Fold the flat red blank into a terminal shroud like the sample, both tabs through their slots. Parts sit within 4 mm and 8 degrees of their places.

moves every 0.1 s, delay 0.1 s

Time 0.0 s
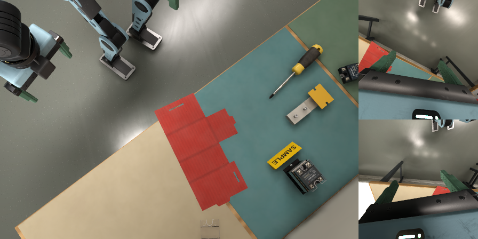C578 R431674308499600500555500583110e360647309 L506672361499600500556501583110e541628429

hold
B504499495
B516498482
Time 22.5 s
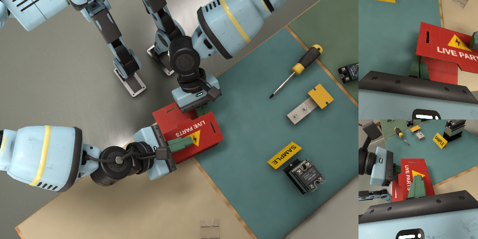C578 R507704277575558532539501408000e402632276 L519723291527576441410499457001e562646362

R499508503
R499508502
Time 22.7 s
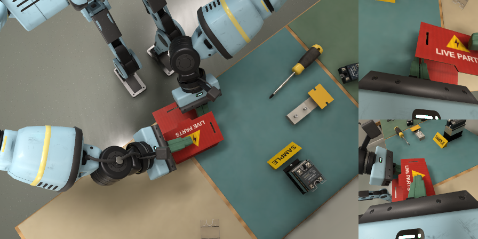C578 R507704278575558532539501408000e402633276 L519723291527576441410499457001e562646362

R499507501
R500505501
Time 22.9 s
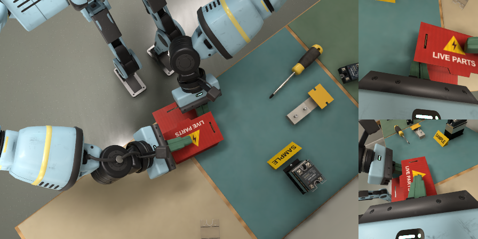C578 R507707278575558532539501408000e402634275 L519723291527576441410499457001e562646362

hold
R500502500
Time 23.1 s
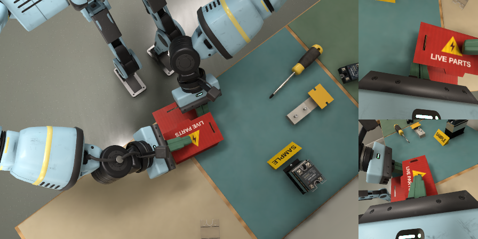C578 R507707278575558532539500408000e402635275 L519723291527576441410499457001e562646362

hold
R500502500
hold
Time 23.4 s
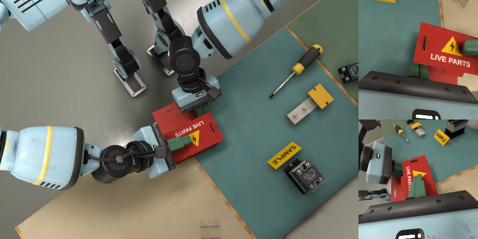C578 R507708279575557532539500408000e402635275 L519723291527576441410499457001e562646362

hold
L501500499501500500515
hold
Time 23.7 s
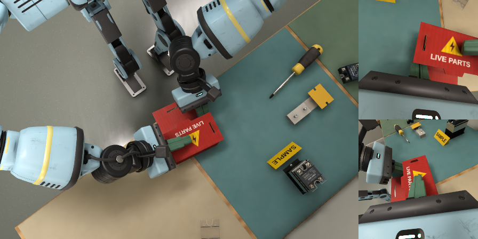C578 R507708279575557532539500408000e402635275 L519723291527576441410499457001e562646362

hold
hold
